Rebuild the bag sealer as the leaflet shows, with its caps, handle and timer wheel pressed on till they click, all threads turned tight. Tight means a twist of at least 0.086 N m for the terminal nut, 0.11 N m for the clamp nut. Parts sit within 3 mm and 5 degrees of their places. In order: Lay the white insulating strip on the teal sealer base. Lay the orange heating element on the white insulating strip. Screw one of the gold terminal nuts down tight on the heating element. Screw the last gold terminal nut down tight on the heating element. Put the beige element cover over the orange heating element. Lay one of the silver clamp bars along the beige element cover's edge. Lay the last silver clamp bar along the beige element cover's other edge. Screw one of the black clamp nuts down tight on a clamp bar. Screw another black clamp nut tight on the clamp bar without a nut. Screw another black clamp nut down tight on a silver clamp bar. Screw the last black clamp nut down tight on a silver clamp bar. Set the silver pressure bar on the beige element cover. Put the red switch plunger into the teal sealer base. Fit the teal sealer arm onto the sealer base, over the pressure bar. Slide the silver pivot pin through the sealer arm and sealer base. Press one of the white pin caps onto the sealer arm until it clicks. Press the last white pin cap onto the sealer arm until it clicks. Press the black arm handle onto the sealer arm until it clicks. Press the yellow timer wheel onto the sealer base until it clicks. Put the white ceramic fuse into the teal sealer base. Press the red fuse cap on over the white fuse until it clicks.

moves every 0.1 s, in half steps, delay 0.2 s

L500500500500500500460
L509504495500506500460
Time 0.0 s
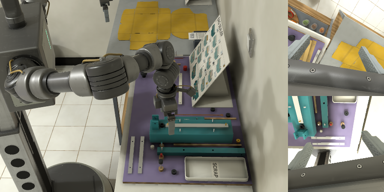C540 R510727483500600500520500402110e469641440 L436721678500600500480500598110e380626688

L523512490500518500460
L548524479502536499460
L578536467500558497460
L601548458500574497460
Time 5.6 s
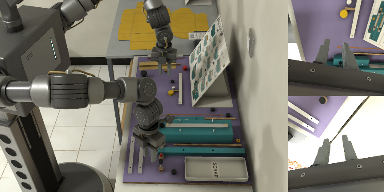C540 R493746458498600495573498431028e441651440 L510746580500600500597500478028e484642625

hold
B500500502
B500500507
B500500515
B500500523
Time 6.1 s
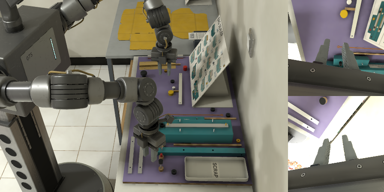C540 R493746458498600495573498431028e441651440 L510746580500600500598500478028e484642625

B500500532
R501498504 L498500504 B500500540
B500500547
R500500503500498500500 B500500553
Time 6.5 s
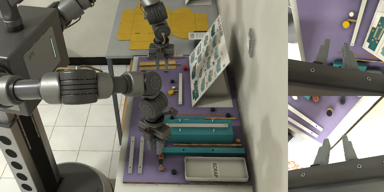C540 R499746468498600495578498437028e447651445 L507746591500600500599500485028e479642632

B500500559
L498500501 B500500566
B500500571
R500498503 B500500575
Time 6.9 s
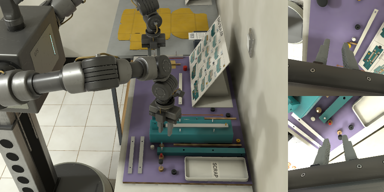C540 R509746491499600495587498451028e461652459 L497746614500600500600500501028e463642649

B500500578
B500500582
B500500584
B500500586
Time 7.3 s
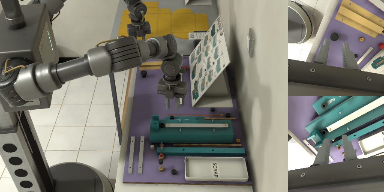C540 R517746525500600495596498471028e476652483 L478746642500600500597500523028e438642668

L498500501 B500500586
B500500588
B500500588
B500500585
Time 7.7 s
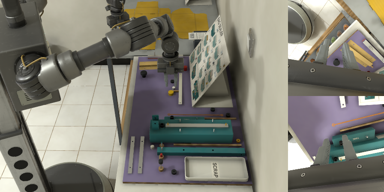C540 R516746564502600495600498496028e487652513 L449746668500600500589500546028e405642683

L499498498 B500500582
B500500578
B500500576
B500500571
